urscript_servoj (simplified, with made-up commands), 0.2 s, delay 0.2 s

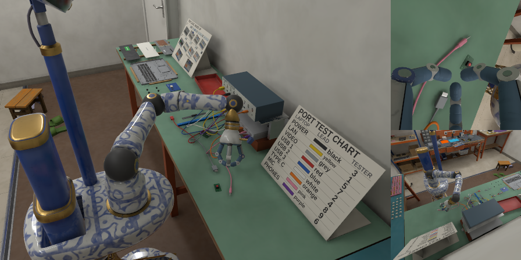R joints -63 85 -92 95 52 91 148, 467 24 868, -28 -46 -84, -96 9 27, 16, tips 0 -16 133, 14 8 133, -14 8 133. Torso joints 473. Base. Camera 28 -838 1722, 27 77 -57, 94 -35 -3
servoj([-1.0961, 1.4757, -1.6071, 1.6552, 0.9016, 1.5876, 2.5843])
rq_move(227)
set_thumb([0.000, -0.016, 0.133])
set_index([0.014, 0.008, 0.133])
set_middle([-0.014, 0.008, 0.133])
set_torso([0.473])
set_base([0.000, 0.000, 0.0000])

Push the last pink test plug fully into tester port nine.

servoj([-1.0942, 1.5065, -1.6148, 1.6686, 0.9293, 1.5900, 2.5758])
rq_move(226)
set_middle([-0.014, 0.007, 0.133])
set_torso([0.476])
